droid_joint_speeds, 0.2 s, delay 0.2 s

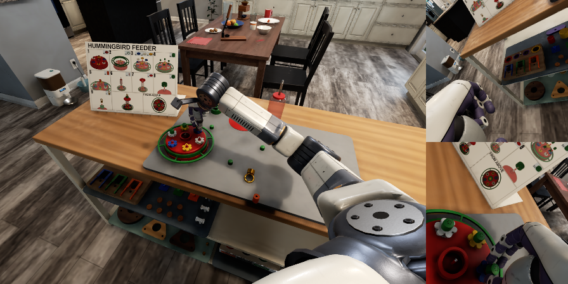R joints 45 42 -33 96 36 -83 35, 638 -311 81, 0 0 -100, 99 -14 0, 13, tips 15 32 125, 24 59 125, 6 62 125, -10 42 56, -22 41 51. L joints 61 92 -76 126 72 -36 16, 450 340 76, 8 -4 -100, -90 42 -9, 23, tips 17 -20 106, 16 -73 108, 6 -44 74, -10 -40 66, -21 -39 59. Torso joints 650. Base. Head -33 44. Camera 119 -45 547, 61 -39 -69, -54 -84 0

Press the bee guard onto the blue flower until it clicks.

[0.00, 0.00, 0.00, 0.00, 0.00, 0.00, 0.00, 0.82, 0.000, -0.006, 0.001, 0.000, 0.006, 0.000, 0.000, 0.000, 0.000, 0.000, -0.005, 0.019, 0.002, -0.003, 0.016, 0.00, 0.00, 0.00, 0.00, 0.00, 0.00, 0.00, 0.76, 0.000, 0.000, 0.000, 0.000, 0.000, 0.000, 0.000, 0.000, 0.000, 0.000, 0.000, 0.000, 0.000, 0.000, 0.000, 0.000, 0.000, 0.000, 0.00, 0.00, 0.00]
